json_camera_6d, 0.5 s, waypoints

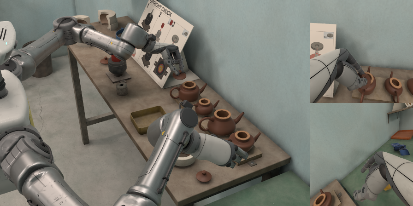R 215 135 1100, 46 21 86, 80 31 -51, 37, tips 13 14 134, 16 87 136, 7 47 80, -11 43 71. L 95 -129 1558, 46 88 12, -68 44 -59, 2, tips 16 -37 134, 17 -63 136, 7 -48 68, -11 -46 61. Base. Camera 1766, -3 -83 -56
{"right": {"position": [0.215, 0.135, 1.100], "rotation": [0.376, -0.926, 0.026, 0.803, 0.311, -0.509], "gripper": 0.037, "thumb": [0.013, 0.014, 0.134], "index": [0.016, 0.087, 0.136], "middle": [0.007, 0.047, 0.080], "ring": [-0.011, 0.043, 0.071]}, "left": {"position": [0.095, -0.129, 1.558], "rotation": [0.572, -0.187, -0.799, -0.678, 0.440, -0.588], "gripper": 0.002, "thumb": [0.016, -0.037, 0.134], "index": [0.017, -0.063, 0.136], "middle": [0.007, -0.048, 0.068], "ring": [-0.011, -0.046, 0.061]}, "base": [0.000, 0.000, 0.000]}

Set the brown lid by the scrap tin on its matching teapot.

{"right": {"position": [0.214, 0.135, 1.100], "rotation": [0.380, -0.924, 0.026, 0.803, 0.317, -0.504], "gripper": 0.037, "thumb": [0.012, 0.013, 0.134], "index": [0.016, 0.088, 0.136], "middle": [0.007, 0.047, 0.080], "ring": [-0.011, 0.043, 0.070]}, "left": {"position": [0.135, -0.115, 1.565], "rotation": [0.610, -0.190, -0.770, -0.632, 0.470, -0.617], "gripper": 0.001, "thumb": [0.017, -0.048, 0.131], "index": [0.019, -0.053, 0.132], "middle": [0.007, -0.048, 0.069], "ring": [-0.011, -0.046, 0.061]}, "base": [0.000, 0.000, 0.000]}
